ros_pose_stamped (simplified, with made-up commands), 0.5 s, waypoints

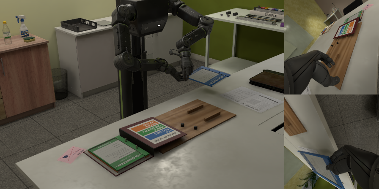R 410 35 89, 84 49 25, 21 13 -97, 1, tips 14 33 104, 18 47 105, 6 47 105, -10 45 101, -23 44 92. L 523 -116 147, 7 -5 -100, -82 56 -8, 34, tips 12 -16 104, 20 -63 106, 5 -63 105, -8 -34 56, -18 -33 50. Base. Camera 1867 -1545 920, -70 58 -41, 65 76 -3
right_pose: {position: {x: 0.4096, y: 0.0347, z: 0.0891}, orientation: {x: -0.532, y: 0.306, z: -0.391, w: 0.686}}
right_gripper: {position: 0.0012}
right_thumb: {thumb_x: 0.0140, thumb_y: 0.0330, thumb_z: 0.1044}
right_index: {index_x: 0.0180, index_y: 0.0469, index_z: 0.1049}
right_middle: {middle_x: 0.0059, middle_y: 0.0468, middle_z: 0.1049}
right_ring: {ring_x: -0.0099, ring_y: 0.0445, ring_z: 0.1006}
right_little: {little_x: -0.0228, little_y: 0.0438, little_z: 0.0920}
left_pose: {position: {x: 0.5234, y: -0.1158, z: 0.1475}, orientation: {x: -0.466, y: 0.884, z: -0.037, w: 0.021}}
left_gripper: {position: 0.0344}
left_thumb: {thumb_x: 0.0122, thumb_y: -0.0158, thumb_z: 0.1043}
left_index: {index_x: 0.0198, index_y: -0.0626, index_z: 0.1056}
left_middle: {middle_x: 0.0055, middle_y: -0.0630, middle_z: 0.1050}
left_ring: {ring_x: -0.0083, ring_y: -0.0336, ring_z: 0.0556}
left_little: {little_x: -0.0181, little_y: -0.0330, little_z: 0.0498}
base: {forward: 0.0000, left: 0.0000, turn_left: 0.000}

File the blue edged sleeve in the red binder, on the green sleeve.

right_pose: {position: {x: 0.4756, y: -0.0556, z: 0.1123}, orientation: {x: -0.531, y: 0.249, z: -0.408, w: 0.700}}
right_gripper: {position: 0.0000}
right_thumb: {thumb_x: 0.0201, thumb_y: 0.0751, thumb_z: 0.0736}
right_index: {index_x: 0.0159, index_y: 0.0240, index_z: 0.0919}
right_middle: {middle_x: 0.0040, middle_y: 0.0322, middle_z: 0.0971}
right_ring: {ring_x: -0.0099, ring_y: 0.0425, ring_z: 0.1006}
right_little: {little_x: -0.0228, little_y: 0.0437, little_z: 0.0920}
left_pose: {position: {x: 0.5233, y: -0.1163, z: 0.1475}, orientation: {x: -0.466, y: 0.884, z: -0.036, w: 0.021}}
left_gripper: {position: 0.0346}
left_thumb: {thumb_x: 0.0123, thumb_y: -0.0156, thumb_z: 0.1043}
left_ring: {ring_x: -0.0089, ring_y: -0.0337, ring_z: 0.0558}
left_little: {little_x: -0.0177, little_y: -0.0330, little_z: 0.0506}
base: {forward: 0.0001, left: -0.0002, turn_left: 0.000}
